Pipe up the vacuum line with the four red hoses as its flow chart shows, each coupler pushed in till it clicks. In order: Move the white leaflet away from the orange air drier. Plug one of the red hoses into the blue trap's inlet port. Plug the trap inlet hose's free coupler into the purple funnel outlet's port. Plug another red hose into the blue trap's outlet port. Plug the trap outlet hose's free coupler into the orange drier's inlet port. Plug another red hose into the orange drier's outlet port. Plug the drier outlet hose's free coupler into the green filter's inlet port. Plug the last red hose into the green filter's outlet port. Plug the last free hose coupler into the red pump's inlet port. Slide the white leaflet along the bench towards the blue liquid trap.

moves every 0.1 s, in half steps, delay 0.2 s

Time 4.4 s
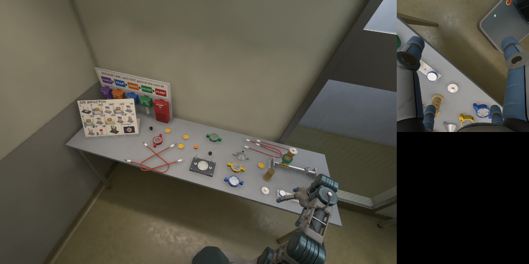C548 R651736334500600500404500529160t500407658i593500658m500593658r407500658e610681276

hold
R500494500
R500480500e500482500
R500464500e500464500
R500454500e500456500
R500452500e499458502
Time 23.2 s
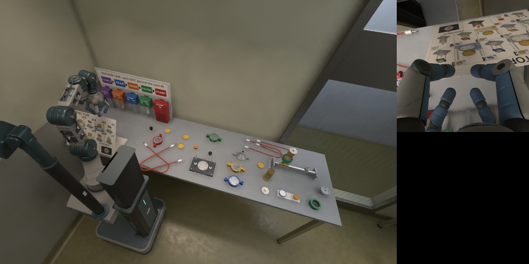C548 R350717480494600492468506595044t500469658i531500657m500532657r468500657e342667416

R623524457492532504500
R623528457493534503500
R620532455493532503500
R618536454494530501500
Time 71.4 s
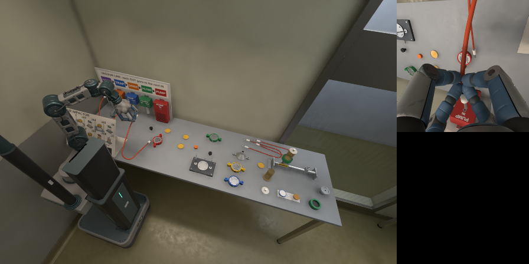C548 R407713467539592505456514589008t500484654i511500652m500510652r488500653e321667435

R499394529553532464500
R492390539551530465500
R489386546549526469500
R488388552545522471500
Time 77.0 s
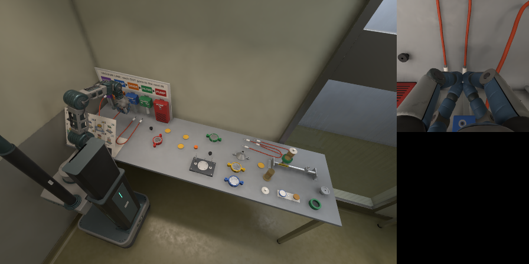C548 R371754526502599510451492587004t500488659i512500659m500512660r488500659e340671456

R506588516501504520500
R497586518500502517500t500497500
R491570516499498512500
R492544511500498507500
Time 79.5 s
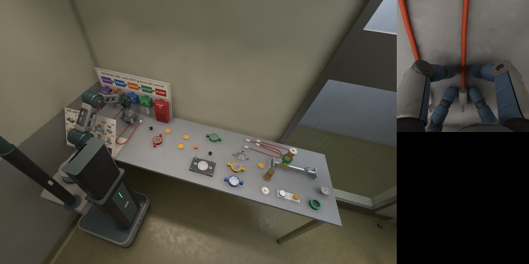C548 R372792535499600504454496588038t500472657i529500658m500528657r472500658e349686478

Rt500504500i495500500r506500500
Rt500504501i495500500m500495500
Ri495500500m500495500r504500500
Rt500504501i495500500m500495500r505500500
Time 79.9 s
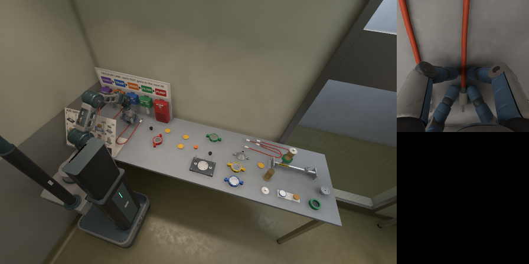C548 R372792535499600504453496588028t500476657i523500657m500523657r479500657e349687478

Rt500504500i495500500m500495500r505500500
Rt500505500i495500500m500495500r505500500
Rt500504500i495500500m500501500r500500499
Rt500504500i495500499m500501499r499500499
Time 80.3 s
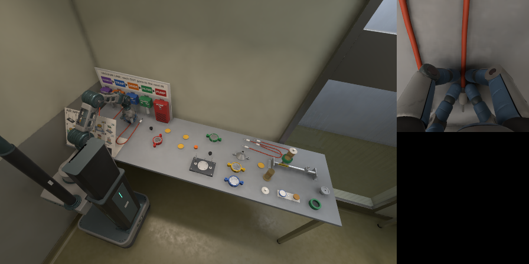C548 R372792535499600505454495588019t500481657i518500658m500519658r483500658e349686478

R499508502500500500500t500505500i494500499
Rt500505500
Rt500501500i494500499
R500510500t500500499i493500499
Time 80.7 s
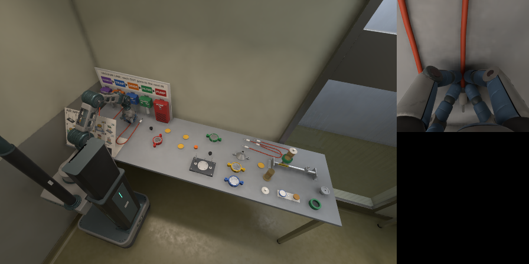C548 R372792535499600505453495588016t500484658i516500658m500519658r482500658e349686478

Rt500503499i496500498
R502510501t500512495i484500491m500487494r513500494
Rt500520489i471500481m500474485r526500484
Rt500522487i468500478m500473483r528500482
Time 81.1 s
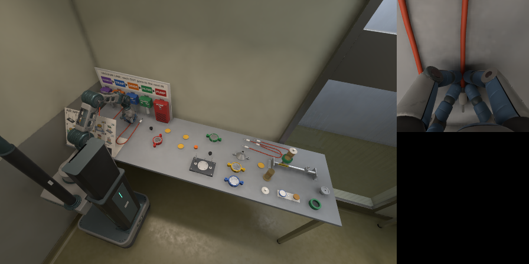C548 R372792535499600505453495588016t500484658i515500659m500519657r482500657e348686478

Rt500521488i470500480m500480487r523500485
R502506501t500521487i469500479m500481487r522500485
R502500501t500522487i468500478m500480487r523500485
R500490500t500523486i467500477m500479486r524500484
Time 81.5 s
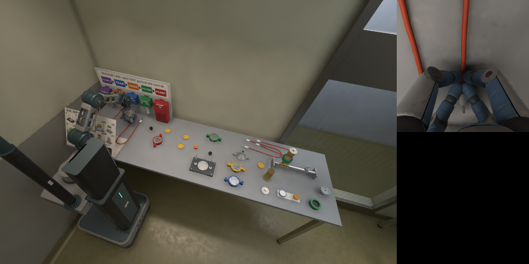C548 R372792535499600505453495588006t500486658i514500658m500510653r489500654e349686478

R500476500i466500476m500478485r525500483
R503460492502500504500t500520489i470500481m500483489r520500487e509480477
R512444479504500508500t500515493i479500488m500491495r512500493
R519430469505500511500t500514493
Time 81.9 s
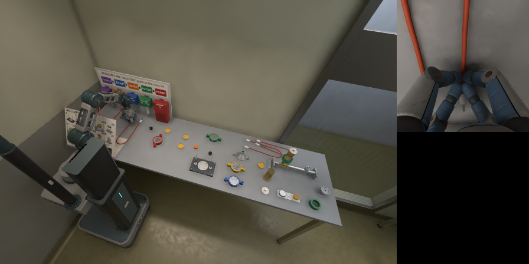C548 R372789535499600505453495588006t500486658i514500658m500510653r489500654e348685477

R512418469506498509500t500517491i475500485m500488493r516500491
R498412474506496502500t500519489i472500482m500484490r519500488
R486410478503496492500t500522487i469500479m500481487r522500485
R481416482501498488500t500524485i466500475m500478484r525500482
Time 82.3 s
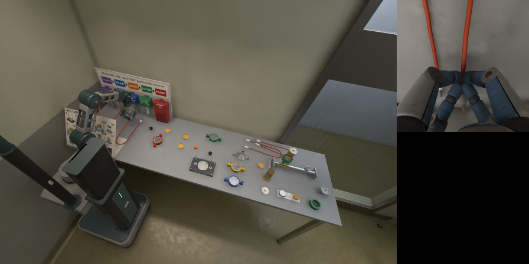C548 R375775530493599509453489588006t500486658i514500658m500510653r489500654e351678467

R483424486499500487500t500526483i463500472m500475482r528500479
R491446489498500489500
R495476494
R497496500
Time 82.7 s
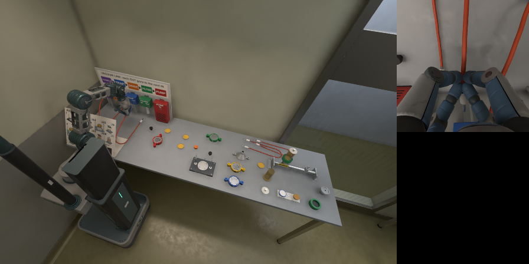C548 R372757526500599511451490587005t500486658i514500658m500510653r489500654e342672457

hold
hold
hold
hold
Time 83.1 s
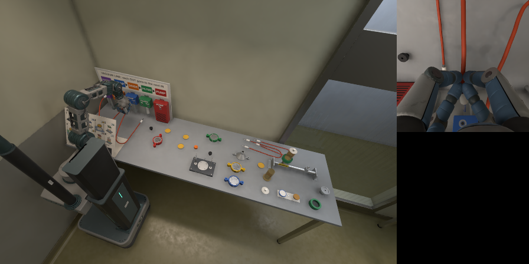C548 R371754526503599510451492587005t500486658i514500658m500510653r489500654e340671455

hold
R505498521497506500500
R512496542496510499500
R513498551496510499500
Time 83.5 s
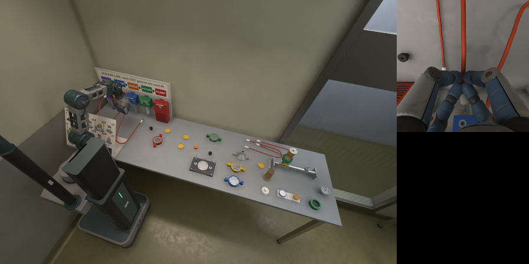C548 R371754526503599510451492587005t500486658i514500658m500510653r489500654e340671456

R512498545497508500500
R511498532
R510500524500502500500
R506500519
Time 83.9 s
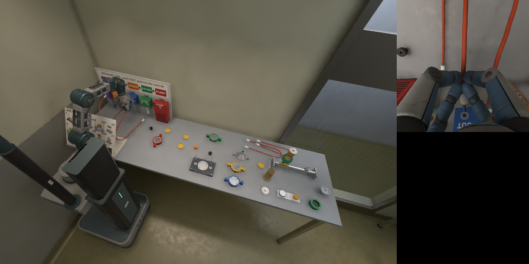C548 R374753535503600507457495590005t500486658i514500658m500510653r489500654e343676465

R505498518
hold
Rt500524485i466500475m500478484r525500482
R500500503t500525484i464500474m500477483r526500481
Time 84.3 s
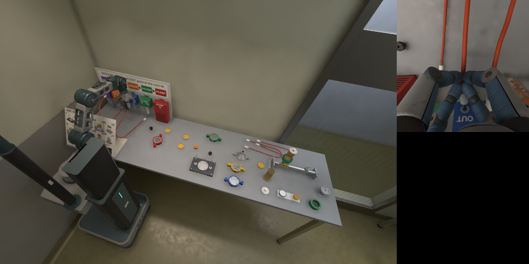C548 R375753540503600506458495591005t500486658i514500658m500510653r489500654e345679470

Rt500526483i463500472m500475482r528500479
R501500506
R506500516
R508498530
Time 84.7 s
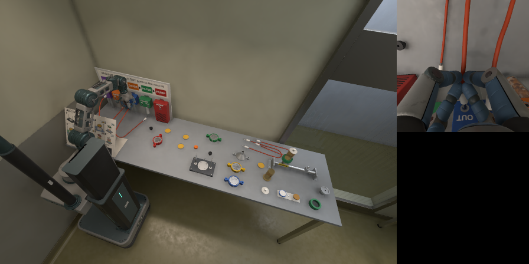C548 R375753540503600507458495591005t500486658i514500658m500510653r489500654e345679470

R511500537
R513500541
R513502541
R510500534r528500480
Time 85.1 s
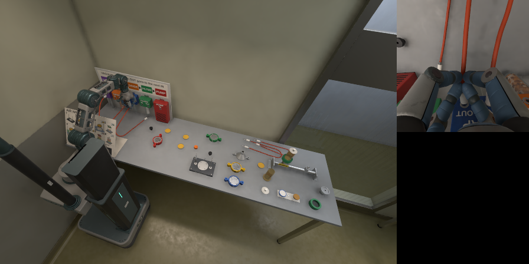C548 R376752544503600506458496591005t500486658i514500658m500510653r489500654e347682473

R510502534
R511502532
R508502523
R505502513
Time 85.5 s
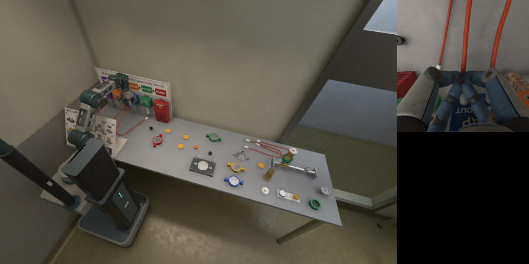C548 R377752545502600504458497591005t500486658i514500658m500510653r489500654e348685477

R502502501
R499502492
R500502490
R499500492t500524485i466500475m500478484r525500482
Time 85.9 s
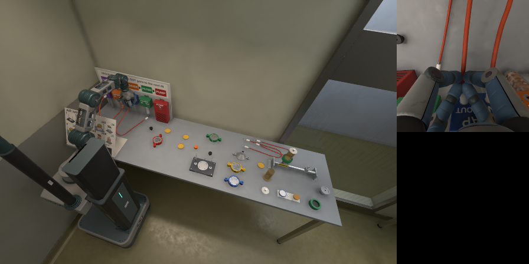C548 R377752544503600506458495591005t500486658i514500658m500510653r489500654e347683474

Rt500525484i464500474m500477483r526500481
R497500493t500526483i463500472m500476482r528500479
Rt500525484i464500473m500476483r527500480
R500500497t500516489i475500482m500486490r517500488
R500500500t500497496i498500494m500506499r497500498
R501498498t500484500i516500499m500520504r481500503
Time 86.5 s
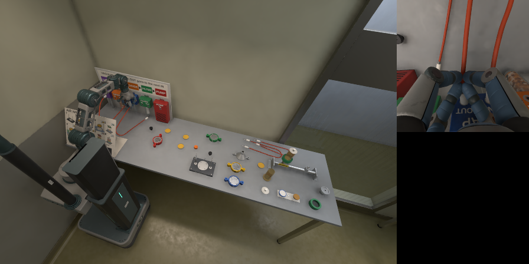C548 R376752544503600508458495590005t500486658i514500658m500510653r489500654e346681473

R499492494t500482501i519500500m500523505r478500504
R499484492t500484502i519500502m500520505r480500504
R496478488t500494500i509500501m500509502r491500501
R494470484t500499500i502500500r498500500
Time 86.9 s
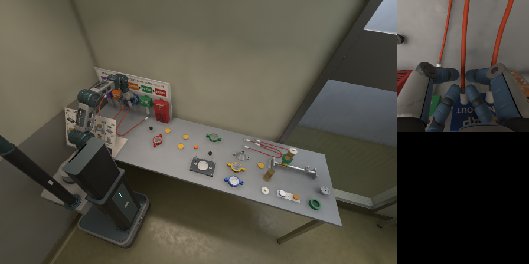C548 R377752544503600507458495590022t500478656i519500656m500519654r481500655e346681473

R496468478t500501500i499500500
R514496463499500502500m500499500
R537536450498504503500
R558566455495518504500
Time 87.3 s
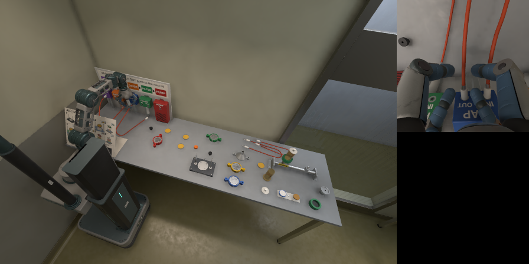C548 R376746540503600507458495590045t500468657i532500657m500532657r468500657e345679469

R565582470493532503500
R556596490494532501500
R538598505498526499500
R519584511501516498500
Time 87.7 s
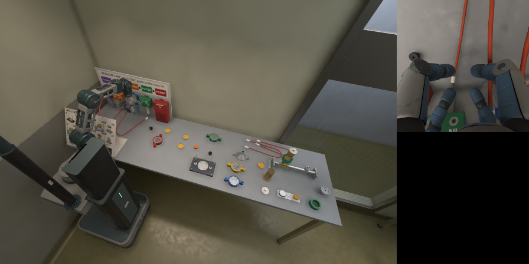C548 R387758532501600504470497595044t500468657i531500657m500531657r468500657e351679468

R505564513502508497500
R500536510
hold
R499498502502500501500
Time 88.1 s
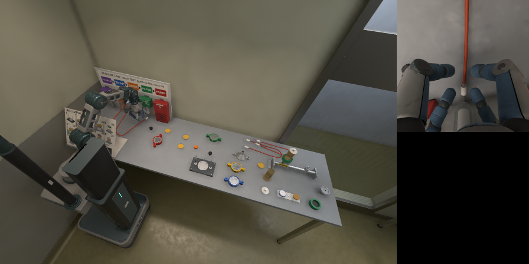C548 R392776533502600503483498598044t500468657i531500657m500531657r468500657e356686474

hold
R500500500500500500500
hold
hold
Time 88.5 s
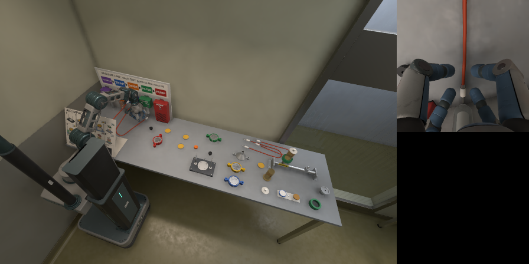C548 R392778534502600503483497598044t500468657i531500657m500531657r468500657e356686474

R504522508
R510546517500502500500
R510552517
R506544512
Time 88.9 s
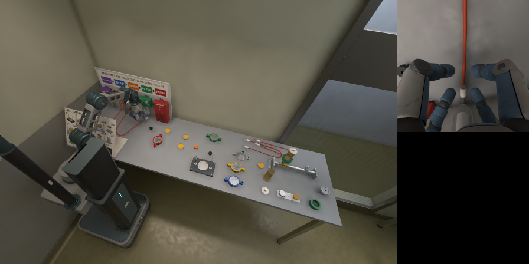C548 R392779535502600503483497598044t500468657i531500657m500531657r468500657e356687475

R503534507
R500526503
R500520500
R501514498
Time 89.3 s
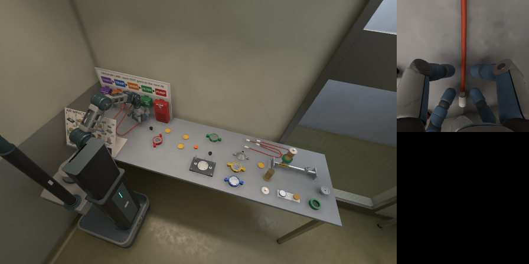C548 R394789538502600503484497599044t500468657i531500657m500531657r468500657e359693480

R500508500
hold
hold
R500500500t500503499i495500498m500494498r506500498
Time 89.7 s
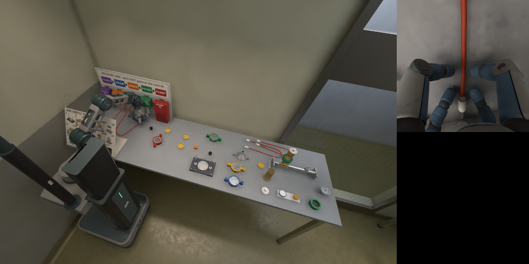C548 R394792538502600503484497599044t500468657i531500657m500531657r468500657e359694481

R501496498501502498500t500508497i487500495m500487495r513500495
R511494491501506498500t500512495i481500492m500481492r519500492
R522494483500510500500t500497502i504500502m500505502r496500502
R529498479500514500500t500493503
R531500480500514500500e524496487
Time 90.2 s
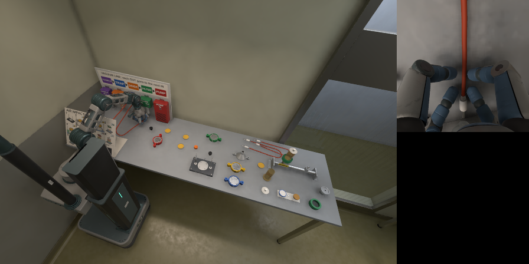C548 R395791537503600503486497599026t500476654i521500653m500521653r479500653e359694480

R533500481500514500500i507500502m500509503
R537502482500514500500i506500502m500506502
R536502486500512500500i506500502m500506502
R533504491500510500500m500506502r499500500
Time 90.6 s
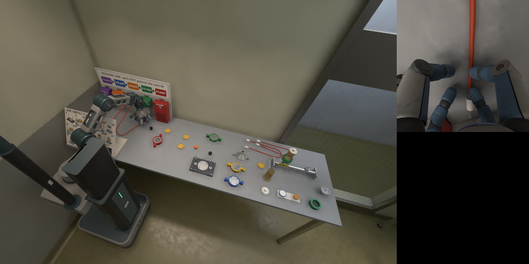C548 R401791533503600503496497600041t500469657i528500656m500528657r470500657e364693478

R522510496m500506501
R511516498i502500501m500505501
R506518499
R506516499500502497500
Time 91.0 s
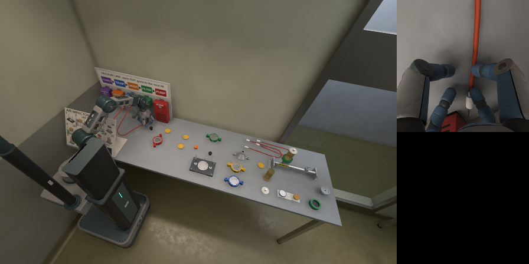C548 R407791531503600503503497600044t500469657i534500657m500532658r469500657e367695477

Ri500500502
Ri499500502m500502501
hold
R508510503i498500501
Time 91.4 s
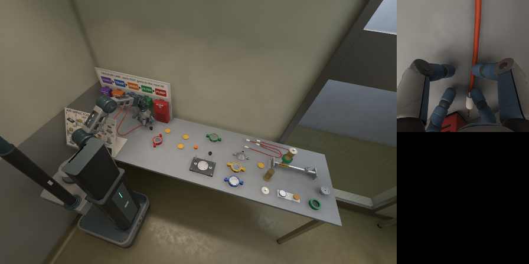C548 R407791531502600503503497600045t500469657i534500657m500533658r469500657e368695477

R513506506i498500501m500501500
R516506512i497500501
R516508512
R511512512i495500500m500501500
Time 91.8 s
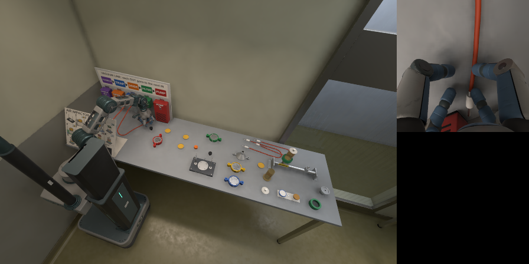C548 R408790531502600503503497600045t500469657i534500658m500533658r469500657e368695477

R505518511i494500499
R501520508i493500499
Ri492500499
Ri492500499
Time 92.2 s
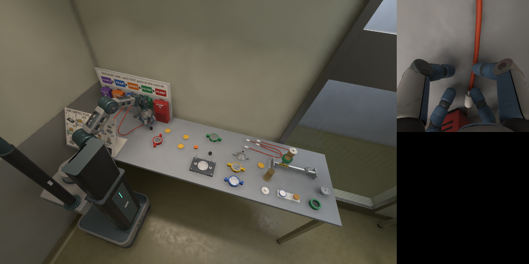C548 R410790532502600503503497600044t500469657i535500659m500531658r469500657e370697477

Ri492500499
R503516507i491500498
R499510502
R495504494i490500498
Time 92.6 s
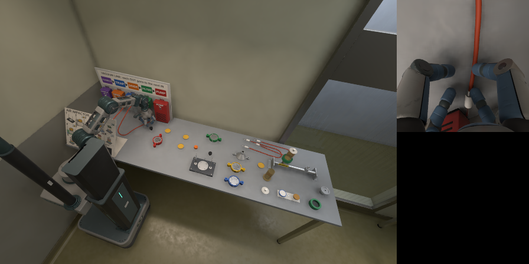C548 R410791532501600503504496600044t500469657i535500658m500531658r469500657e370697477

R487504484
R484502474
R482500470i499500500m500499500
R481498475i502500501
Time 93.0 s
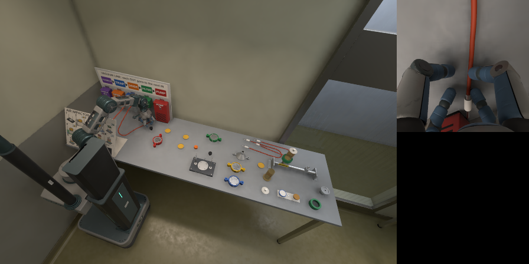C548 R408791530503600503503497600045t500469657i525500656m500533658r469500657e368695476

R486488488i504500501
R493478503i505500501
R496480512i506500501
R497486515
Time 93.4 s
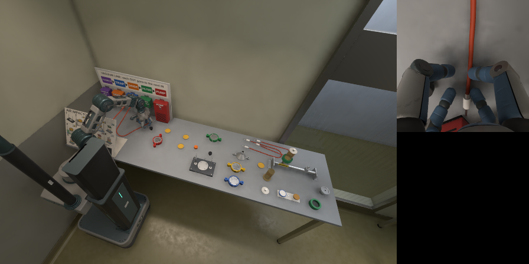C548 R405789526504600503503497600044t500469657i526500657m500532658r469500657e365690473

R498494510
hold
hold
hold
